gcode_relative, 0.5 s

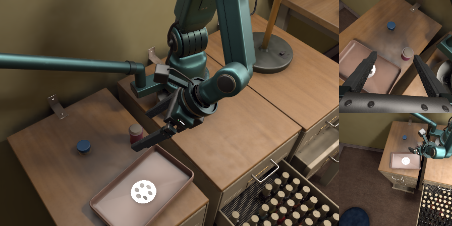R 106 -163 105, -44 -48 -76, -71 70 -3, 80. Camera 487 -325 646, -56 32 -77, 49 87 1

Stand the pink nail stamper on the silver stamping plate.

G91 G1 X-17.1 Y11.4 Z-17.0 A-0.8 B3.0 C-13.1 S80.0
